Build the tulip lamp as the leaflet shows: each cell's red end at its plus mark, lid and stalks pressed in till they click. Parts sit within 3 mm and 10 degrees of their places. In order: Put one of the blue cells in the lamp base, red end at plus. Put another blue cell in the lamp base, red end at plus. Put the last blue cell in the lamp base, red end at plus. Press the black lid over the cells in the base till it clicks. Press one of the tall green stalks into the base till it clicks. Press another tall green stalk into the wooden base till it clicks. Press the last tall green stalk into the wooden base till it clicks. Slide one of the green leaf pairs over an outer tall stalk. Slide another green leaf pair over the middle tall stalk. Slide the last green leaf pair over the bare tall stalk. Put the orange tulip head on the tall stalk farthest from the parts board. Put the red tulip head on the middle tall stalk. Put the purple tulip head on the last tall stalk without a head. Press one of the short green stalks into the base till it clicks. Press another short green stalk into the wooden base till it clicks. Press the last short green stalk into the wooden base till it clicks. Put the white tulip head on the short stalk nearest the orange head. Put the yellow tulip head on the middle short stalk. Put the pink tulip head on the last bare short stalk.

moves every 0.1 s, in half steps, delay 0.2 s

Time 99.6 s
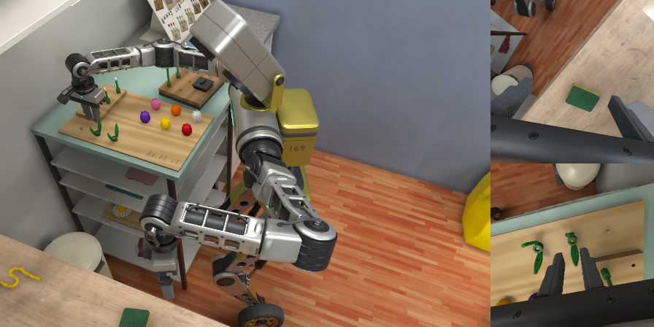C548 R380748515500600500406500535023e439704555 L469718359500600500513500401110e540671351

R500540500
R500552500
R500554500
R500550500
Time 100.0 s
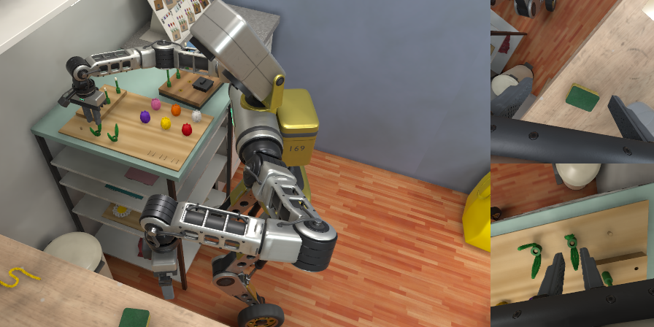C548 R380755515500600500406500535023e440708555 L469718359500600500513500401110e540671351

R500540500
R500522500
hold
R500500500
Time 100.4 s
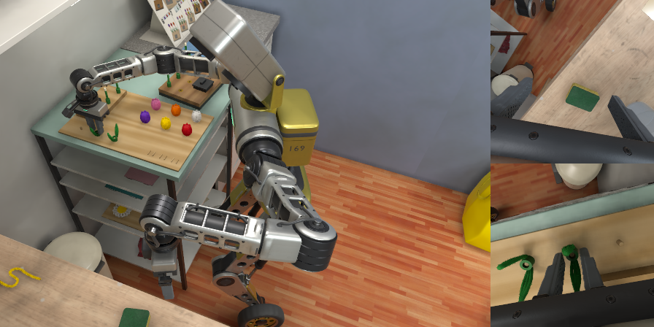C548 R380763515500600500406500535023e440711555 L469718359500600500513500401110e540671351

R500500500500500500491
hold
hold
hold
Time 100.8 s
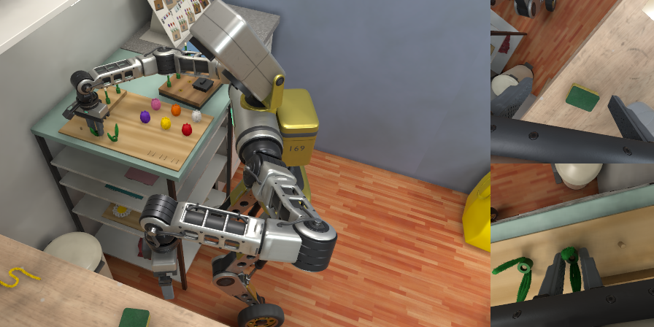C548 R380763515500600500406500535017e440711555 L469718359500600500513500401110e540671351

hold
R500500500500500500497
R500500500500500500496
hold
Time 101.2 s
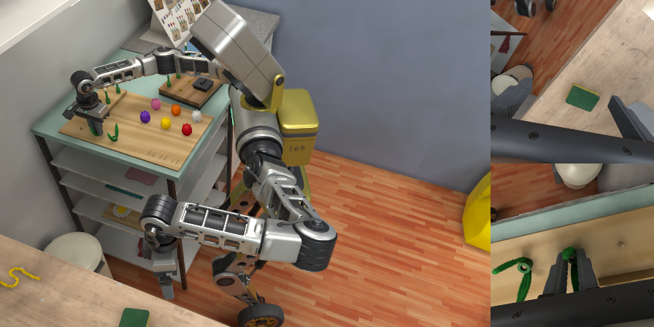C548 R380763515500600500406500535013e440711555 L469718359500600500513500401110e540671351

hold
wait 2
R500500500500500500503
R500502500
hold
